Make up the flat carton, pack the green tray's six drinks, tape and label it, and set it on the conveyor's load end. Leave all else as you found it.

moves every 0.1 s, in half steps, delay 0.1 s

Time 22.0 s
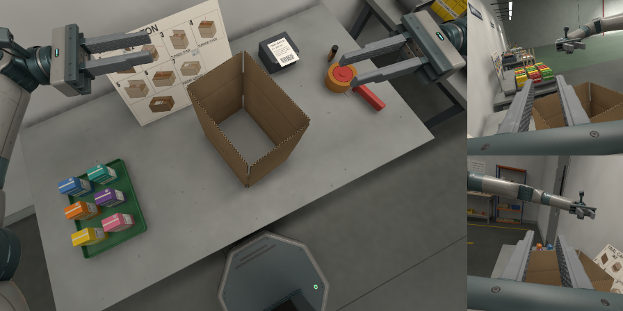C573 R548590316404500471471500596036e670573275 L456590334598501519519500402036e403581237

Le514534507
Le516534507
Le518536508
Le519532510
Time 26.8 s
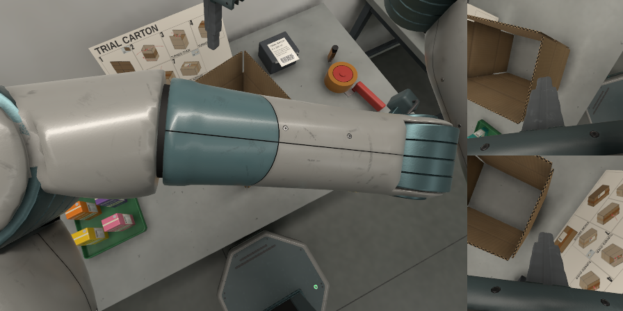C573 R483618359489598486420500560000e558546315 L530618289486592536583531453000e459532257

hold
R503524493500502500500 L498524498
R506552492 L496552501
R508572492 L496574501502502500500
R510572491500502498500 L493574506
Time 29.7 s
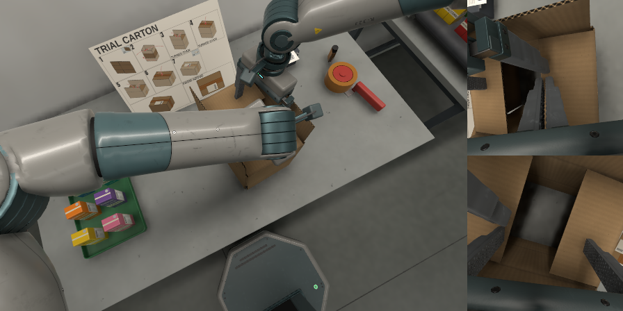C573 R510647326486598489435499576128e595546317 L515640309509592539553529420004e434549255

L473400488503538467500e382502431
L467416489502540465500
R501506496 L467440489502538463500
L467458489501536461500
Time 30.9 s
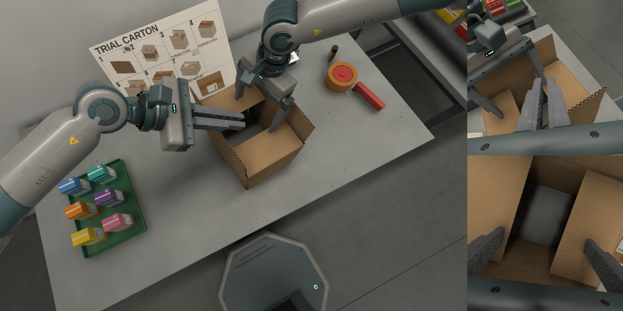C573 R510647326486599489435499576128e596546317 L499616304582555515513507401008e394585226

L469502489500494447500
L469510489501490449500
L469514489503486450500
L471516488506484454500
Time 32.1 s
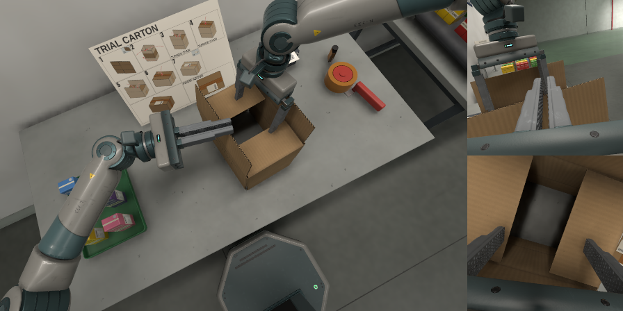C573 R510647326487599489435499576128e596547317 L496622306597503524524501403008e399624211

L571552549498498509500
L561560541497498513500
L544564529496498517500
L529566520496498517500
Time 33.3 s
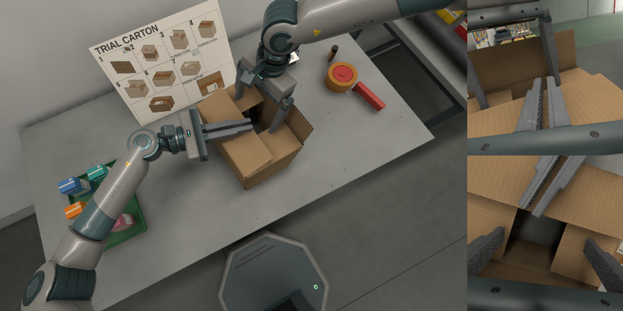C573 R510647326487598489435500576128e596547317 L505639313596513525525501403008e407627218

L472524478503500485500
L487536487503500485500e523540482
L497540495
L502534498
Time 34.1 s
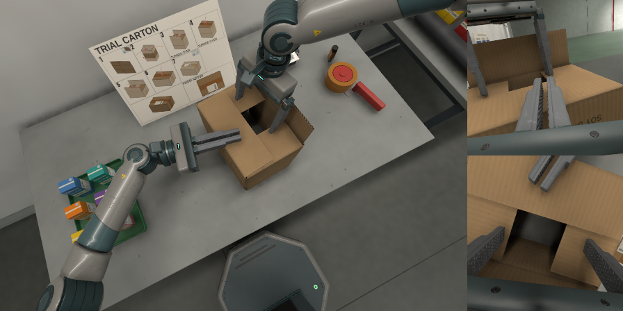C573 R510647326487599489435499576128e595547317 L499644309597502525525500403008e409635211

R505458497500506498500
R512412497500512500500e521450483
R516374498500518500500e533430474 L499522496
R520368499498518500500
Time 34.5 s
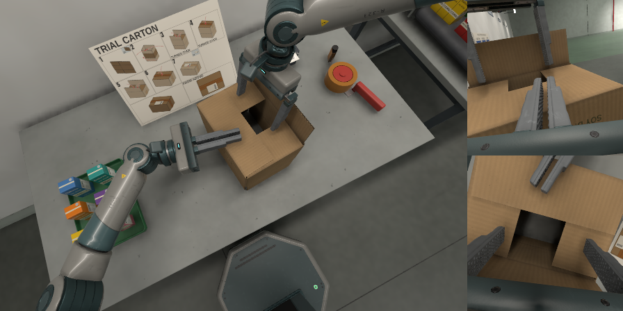C573 R511639325487599490438499578128e597543316 L499644309597502525525500403008e409635211

R537384510498516500500
R557408526498514500500
R583446547
R595482556500504498500e566512485
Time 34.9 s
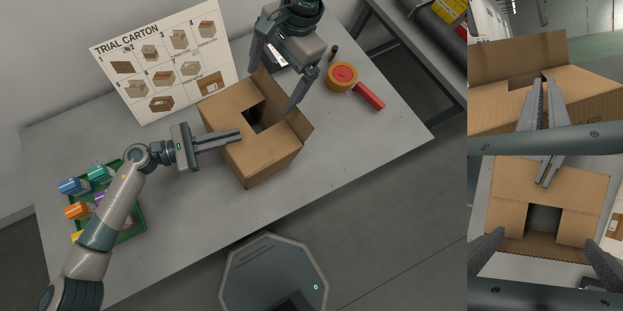C573 R519619328485598491446500584128e606534311 L499644309597501525525500403008e409635211

R579528548e548524493
R545560527e521530503
R498556498e490520510
R462530476
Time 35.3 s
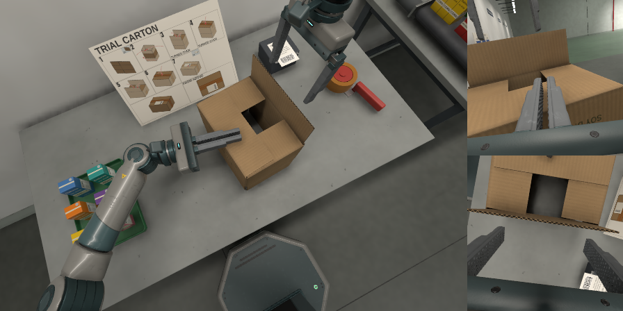C573 R531624335485598491447500585128e616537309 L499644309597502525525500403008e409635211

R445506465
R445500465
R447506467
R449516466
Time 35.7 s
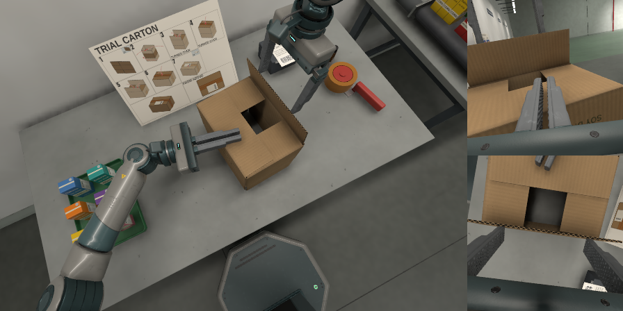C573 R523627330486599491447500585128e611537311 L499644309597501525525500403008e409635211

R449528466
R450538468e450506514
R457548473
R464554477
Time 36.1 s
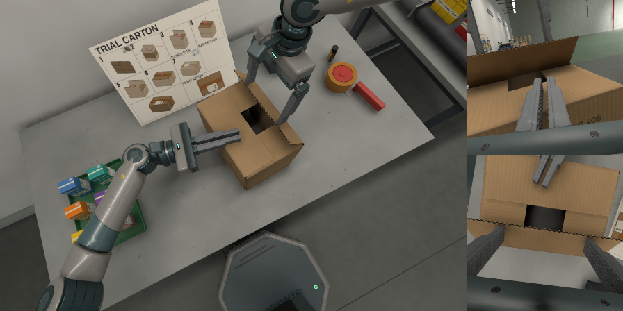C573 R514631325486599492447500585128e603537313 L499644309597502525525500403008e408635211

R474560483
R483562489
R490556494
R498546498 L501518496499502504500
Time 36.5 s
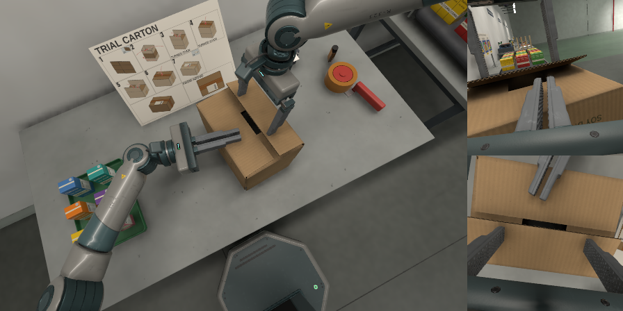C573 R510641322486599491447500585128e597540315 L499644309597501525525500403008e409635211

R502532500 L504500491498508511500
R502522502 L510482490496514517500
R504514501 L529474502497514521500
L550476519496508519500
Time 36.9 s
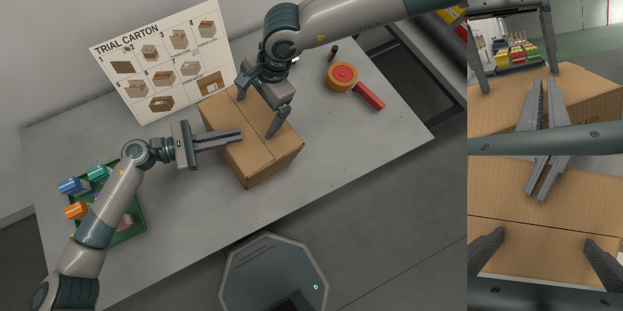C573 R509646322486599491447500585128e596544316 L500642308598507521521500402008e407633213

L565488532
L564500537
L547514526
L526526515
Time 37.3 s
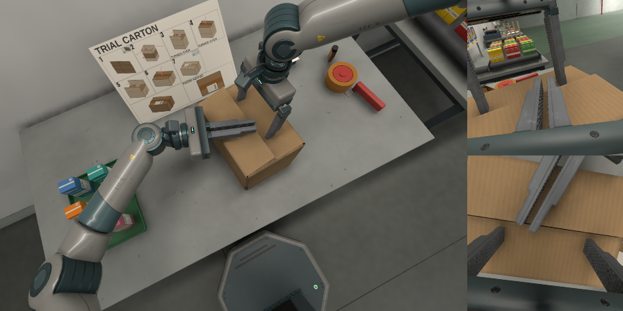C573 R509646322486599491447500585128e596544316 L510640314597514518518500402008e411627222

L511528504
L502524500
hold
L500512498
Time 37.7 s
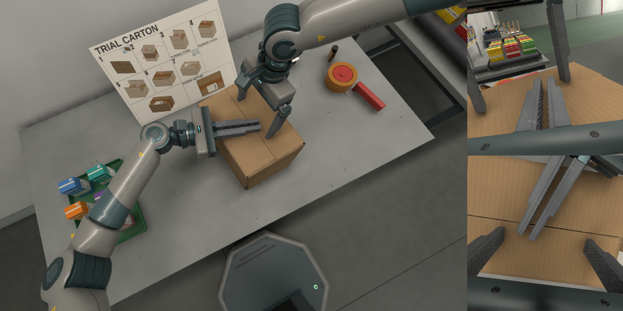C573 R510646322486599491447500585128e596544316 L512644315597513518518500402008e414629224

hold
hold
R528476516500504500500
R562454537500510500500
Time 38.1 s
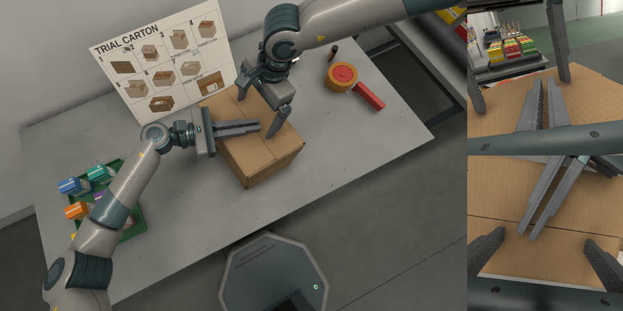C573 R510646322486599491447500585128e596544317 L512644315598513518518500402008e415629224

R593456559500526500500e598508482
R614478568498542498500
R621502573497554497500e604538478
R624514574499558496494e599542475
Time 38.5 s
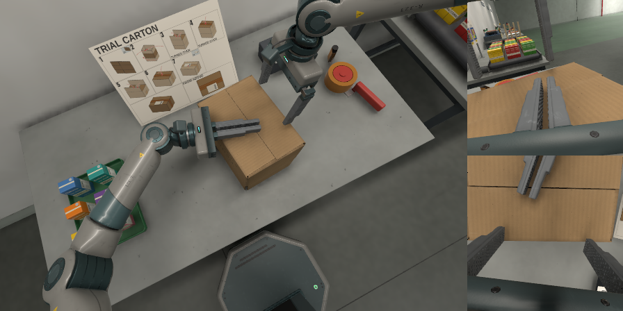C573 R526640333485599493462501593128e610544314 L512644315598513518518500402008e415629224

R620522569499560496500
R621528563501560496491
R619534555501560496500e574548473
R620540550501560496490
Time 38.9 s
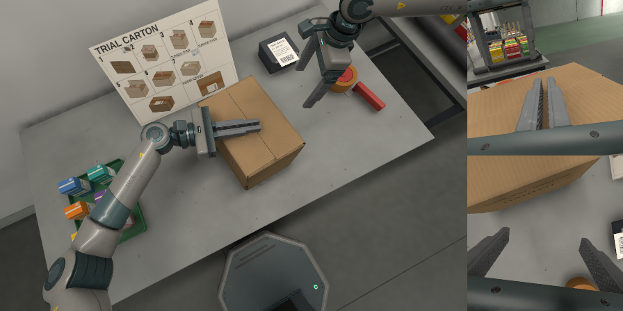C573 R547644345485599498498502600113e627551309 L512644315598513518518500402008e415629224

R621546544499560496500
R620550542499560496490
R620552540499560496500
R620552538501560494489e547538471
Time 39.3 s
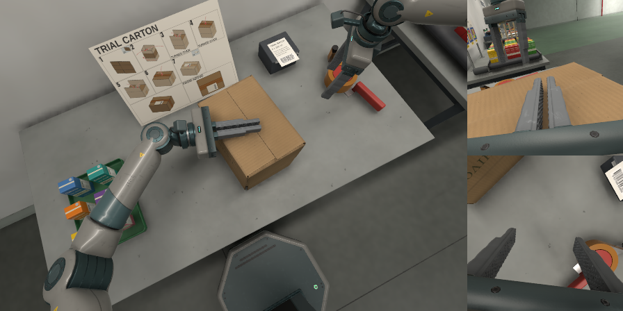C573 R568653353487599502534502594093e640559303 L512644315598513518518500402008e415629224

R620550538501560494500
R620552538501558496490
R622552538499558496500
R622552538499560496489
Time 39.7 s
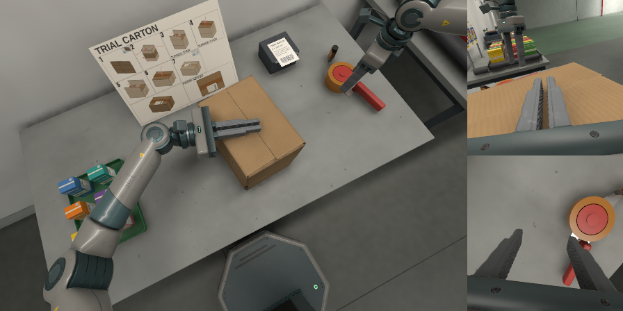C573 R589662361491599506565502576072e648565298 L512644315598513518518500402008e415629224

R619552536501560496500
R613548536501556496500
R579532523501540496500e502510498
R540514511e495500503
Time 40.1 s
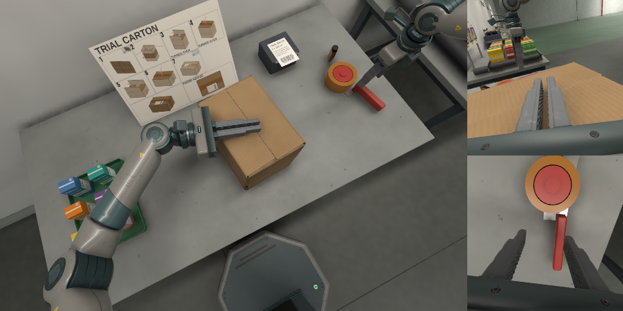C573 R610671367495600507588501548061e652570295 L512644315598513518518500402008e415629224

hold
hold
hold
hold
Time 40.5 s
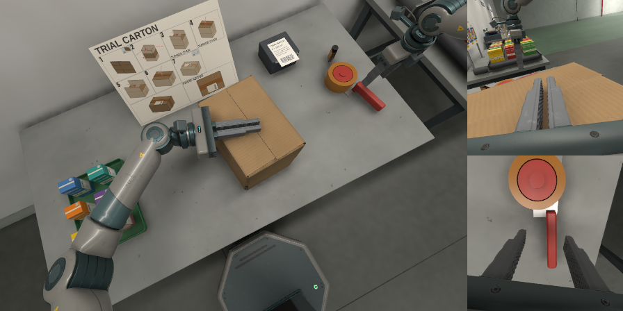C573 R613672368497600508590500543061e652570295 L512644315598513518518500402008e415629224

hold
R498498500
R498498502
hold
hold
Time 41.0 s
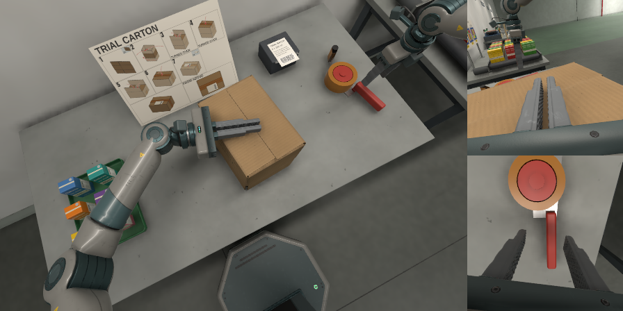C573 R613672369497600508590500544061e652569295 L512644315598513518518500402008e415629224

hold
R505532505500488500500
R510566510500478502500
R515590513500472502500
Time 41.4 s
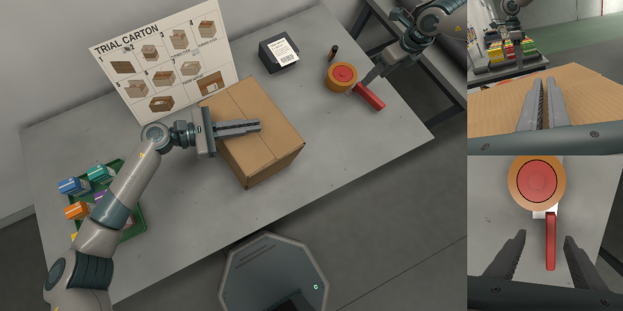C573 R613675370496600508588500547061e651570295 L512644315598513518518500402008e415629224

R513592511502476502500
R508588506502484500500
R504582501
R500558500
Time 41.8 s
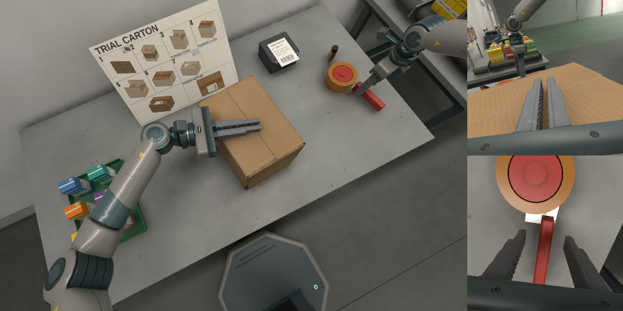C573 R615692372495600507581500558061e646577299 L512644315598513518518500402008e415629224

R500532498
R498510500
R500502498
hold
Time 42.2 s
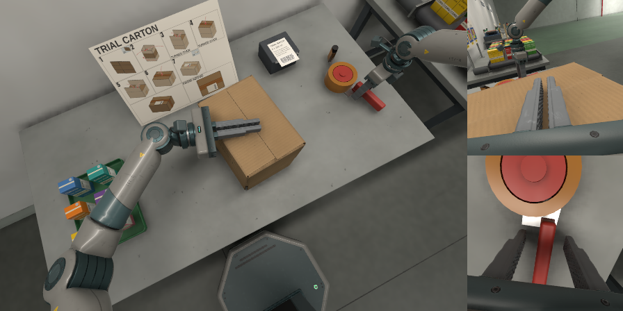C573 R615698372495600507581500558061e643581301 L512644315598513518518500402008e415629224

R500498498500500500460
R500498498500500500460
R500498498500500500460
R500498498500500500479
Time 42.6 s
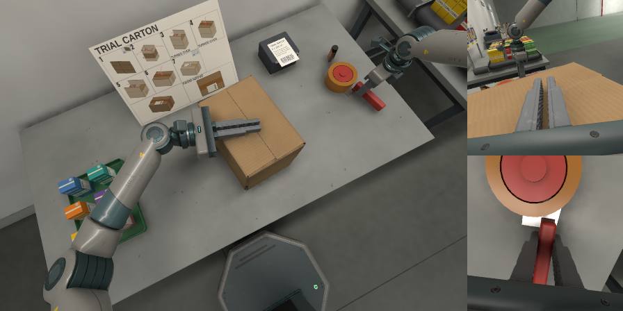C573 R616698372495600507581500558022e643581301 L512644315598513518518500402008e415629224

hold
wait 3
R484456493494504501500
R467416489486510503500e498460502
R436392480481514508500e494450508
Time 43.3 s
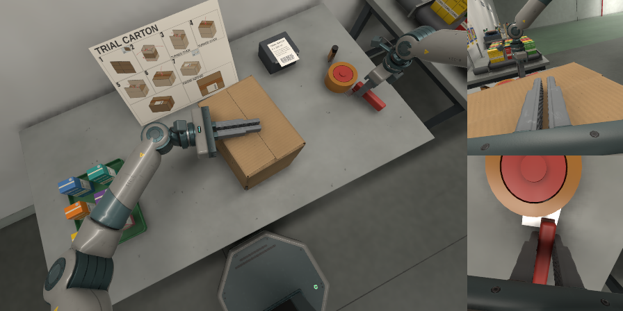C573 R615697371495600506581500558022e643581301 L512644315598513518518500402008e415629224

R417392468477516509500
R400402459476518510500
R396406458474518510500
R392410459474520510500
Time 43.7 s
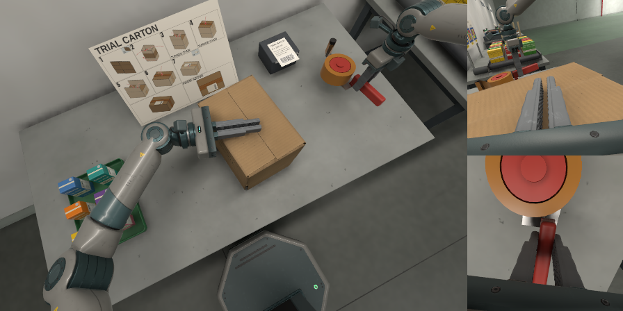C573 R603680367492599494586510549022e642573303 L512644315598513518518500402008e415629224

R391410461474520510500
R391410461472520511500
R389410464472520513500
R388414466472520513500e447478529
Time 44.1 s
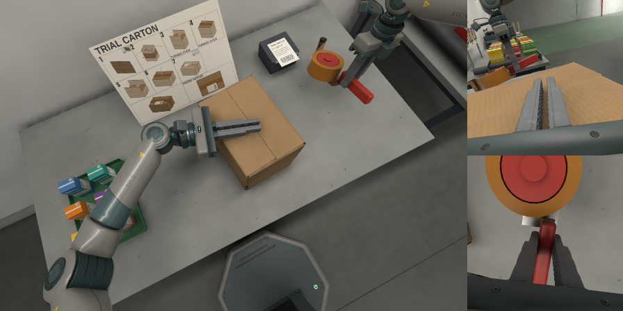C573 R585665360485597478591522536022e636568306 L512644315598513518518500402008e415629224

R384416467470522513500
R382418470470522511500
R380422470468524511500
R377428473466524512500
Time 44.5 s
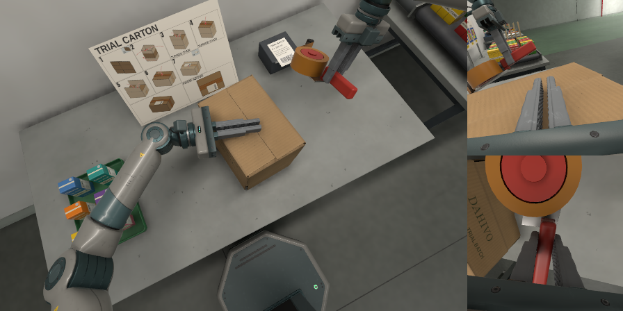C573 R565651354476590463593533519022e627565311 L512644315598513518518500402008e415630224

R377430475466526512500
R377430481466526512500
R379432483466526512500e429508522
R381432484464526514500e427510523
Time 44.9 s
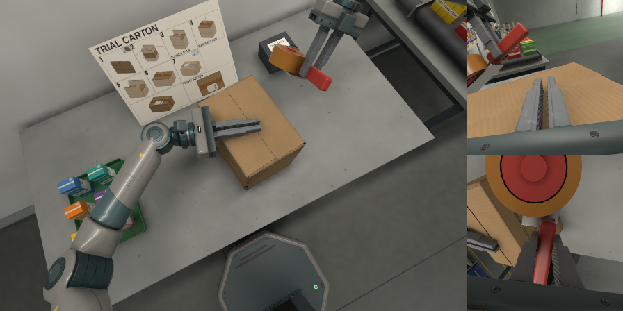C573 R544639350464578449592540496022e615565315 L512644315598513518518500402008e415629224

R384434488464526514500
R387434491466526512500
R392436494466526512500
R395436497466526512500
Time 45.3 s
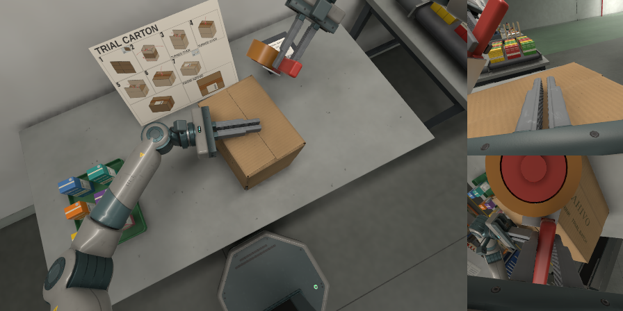C573 R523628347450563440586542473022e604567319 L512644315598513518518500402008e415629224

R399438498464528512500
R402442500464528512500
R404444501464528512500
R408448503464526512500
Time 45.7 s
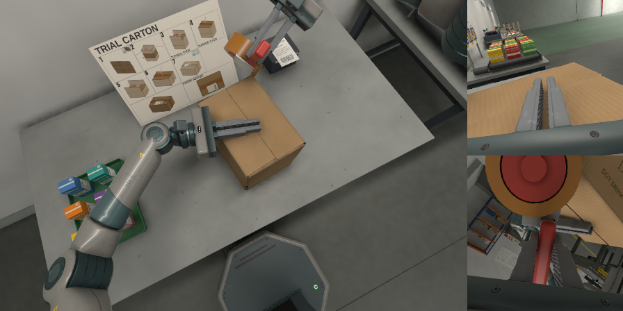C573 R505617347437545437578539450022e595570320 L512644315598513518518500402008e415629224

R413454506464526512500
R420464508464526512500
R428474510464526512500
R440488516464528512500e485540497
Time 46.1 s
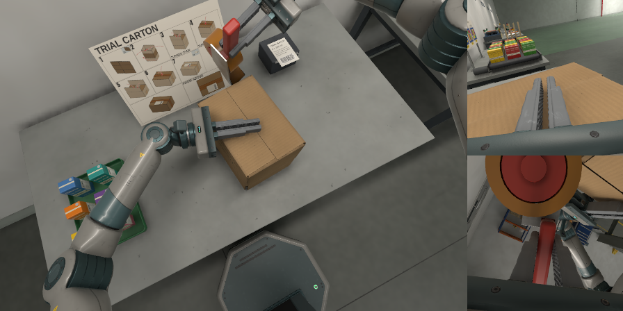C573 R490610348425526440566530431022e589575321 L512644315598513518518500402008e415629224

R455496519468526511500e493538495
R474502514477518507500
hold
hold
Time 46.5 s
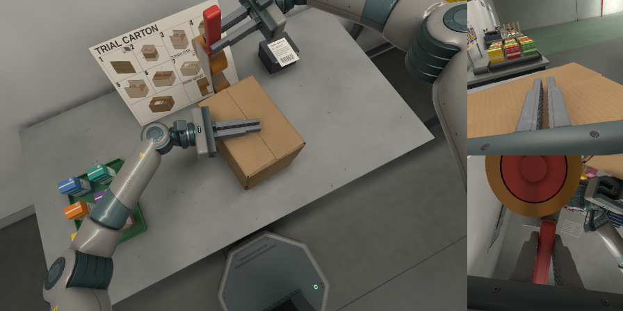C573 R481609351415510448553519417022e588581320 L512644315598513518518500402008e415629224

R499496496
hold
R501498494
R508504480
R517510465
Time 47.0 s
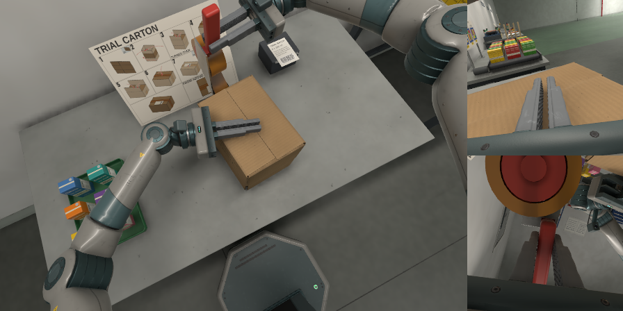C573 R480609352415509448552517417022e588582320 L512644315598513518518500402008e415629224

R523510458500502502500
R524500460
R516480472
R510462481
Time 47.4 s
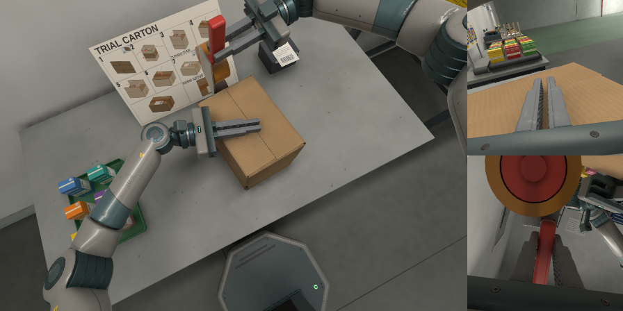C573 R484610346414508450551519416022e598582319 L512644315598513518518500402008e415629224

R505446487
R502440489
R502442489
R504446489
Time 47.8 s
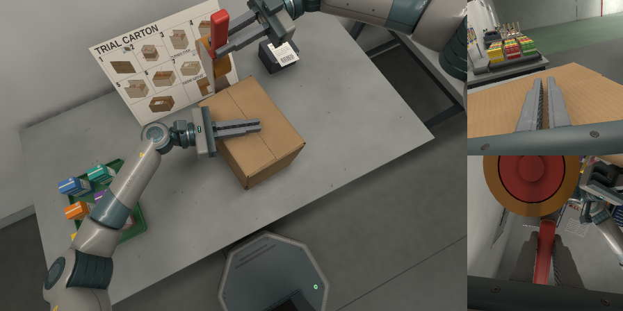C573 R485603345414509450550521416022e602578319 L512644315598513518518500402008e415629224

R504456489
R507464484
R514476472496496499500e512480497
R523488458502498502500e535488492
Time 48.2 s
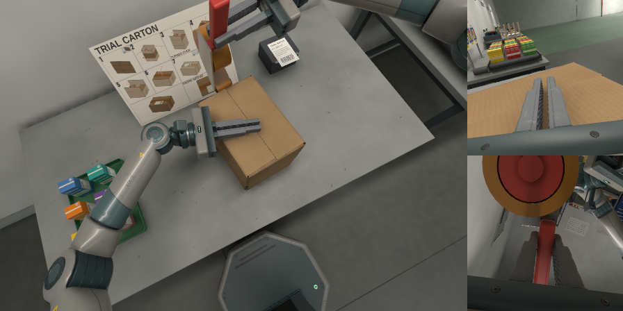C573 R485595344414509450551520416023e604574319 L512644315598513518518500402008e415629224

R537494436507498505500e560494484
R547504419510498506500
R550506415514498509500
R549506417514498509500 L499510496
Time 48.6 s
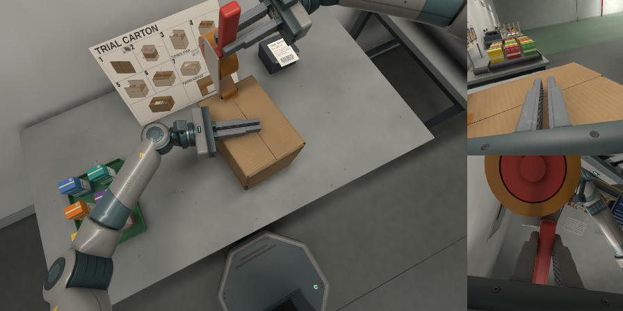C573 R491594334414508450550526417022e615572316 L512644315598513518518500402008e415629224

R537506436512498506500 L499496494499502504500
R523506458507500503500 L493482489
R513504476506500501500 L465476473
R508504482504500501500 L434478456
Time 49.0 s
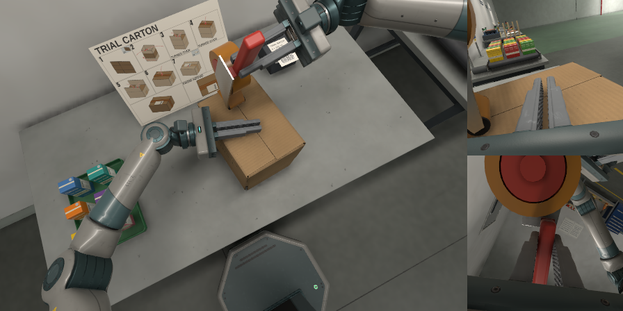C573 R498594323413507450549535420022e627574311 L512643315597514517518500402008e414628224

R507504484504498501500 L425492451
R504504483504498501500 L439506459e463498463
R508504480 L466520477
R517504474502500502500 L485528489
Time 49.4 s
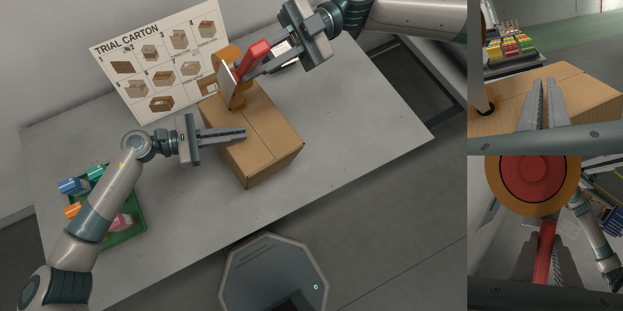C573 R499595320414508450549538421022e629574310 L502642308597515518518500402008e405627216

R529506454505500503500 L497522495
R542508431507500505500e554502469
R553510410512500506500e570498457
R561514398514500507500
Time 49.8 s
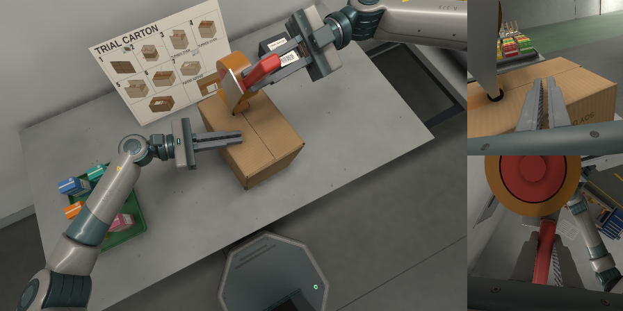C573 R504595314413507451547543423022e636575306 L500644307598513517517501402008e405628215

R564516393516498509500
R565518391516498509500
R565520391518498508500
R565524389519498510500
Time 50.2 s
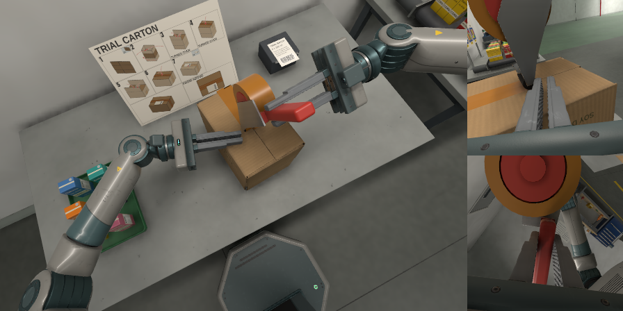C573 R515598296412506452543554428022e651576296 L500644307598513517517501402008e406628215

R565526389521498510500
R567530388521498512500
R565532391521498512500
R564536393524498513500
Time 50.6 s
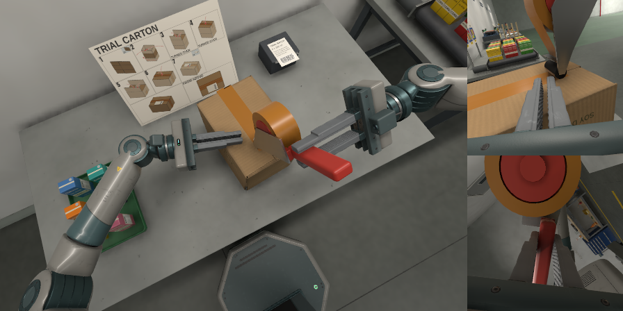C573 R527602277412506453538568437022e664577282 L500644307598513517517501402008e406628215

R557536401524498513500
R553536410524498513500
R542542425521498512500
R532546441518498508500
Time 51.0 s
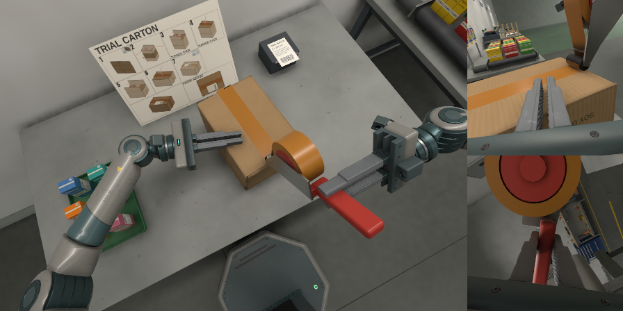C573 R537608260411504454530581449022e674575270 L500644307598513517517501402008e406629215

R517544467513498505500
R505536487509498504500
R495526503
R490520510
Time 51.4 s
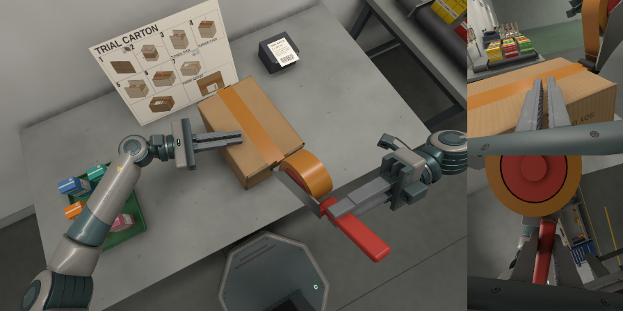C573 R542616253411505454527585456022e675575267 L500644307598513517517501402008e406629215

R491526512
R494538508
R495548507
R494546510502502502500
